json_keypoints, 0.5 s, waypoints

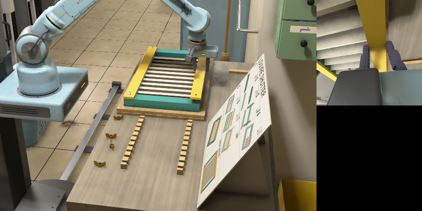R 636 132 82, 0 13 -99, 100 1 0, 35. Base. Camera 752 -1459 773, -14 87 -47, 99 16 0
{"arm": {"points": [636.0, 115.6, 201.3, 609.0, 131.4, 82.2, 663.9, 131.7, 82.5]}, "base": [0.0, 0.0, 0.000]}

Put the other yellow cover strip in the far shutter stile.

{"arm": {"points": [635.3, 115.7, 194.0, 625.8, 131.7, 75.0, 645.8, 131.8, 75.1]}, "base": [0.0, 0.1, 0.000]}
